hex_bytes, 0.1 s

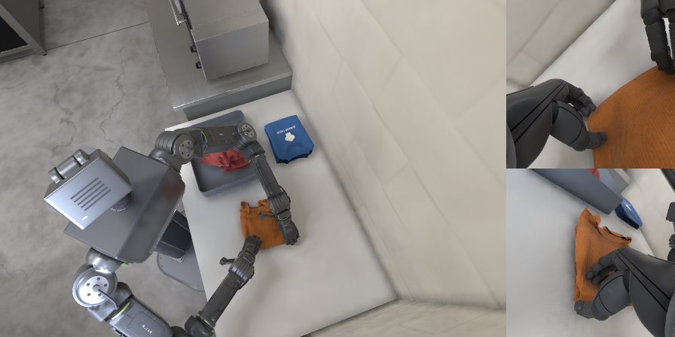R -75 1188 159, 0 100 0, 30 0 95, 34, tips 12 16 104, 18 62 105, 4 62 105, -11 63 102, -23 64 92. L 73 1188 203, 0 100 0, -42 0 91, 33, tips 12 -17 104, 18 -62 105, 3 -62 105, -10 -63 103, -23 -65 92. Base. Camera 1208, -5 92 40, 100 5 0

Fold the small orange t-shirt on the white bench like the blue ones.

80080080080080080093E80080080080080080080080080080080080080080080080080080080080080097B800800800800800800800800800800800800800800800800800800
